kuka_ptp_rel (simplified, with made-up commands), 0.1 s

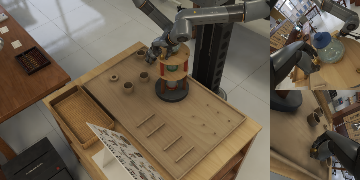R joints 83 17 -134 114 34 -82 136, 371 -49 28, 0 -35 -94, 100 1 0, 14, tips 17 31 124, 25 63 125, 6 61 125, -13 41 67. L joints 63 93 -62 123 121 -49 -40, 493 202 318, 2 -3 -100, -26 97 -3, 32, tips 16 -23 123, 26 -71 124, 6 -70 124, -13 -42 60. Torso joints 773. Base. Camera 1092 943 1173, -33 -57 -75, -81 58 -9

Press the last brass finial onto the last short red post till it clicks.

R: GRIP(0.0)
R: SET_thumb({thumb_x 0.4, thumb_y 6.2, thumb_z -1.9})
R: SET_index({index_x -0.5, index_y -2.6, index_z -1.0})
R: SET_middle({middle_x 0.0, middle_y -2.1, middle_z -1.3})
R: SET_ring({ring_x 0.2, ring_y 0.6, ring_z -1.3})
L: GRIP(33.7)
L: SET_middle({middle_x 0.0, middle_y 0.3, middle_z 0.9})
L: SET_ring({ring_x 0.1, ring_y 0.8, ring_z 1.2})
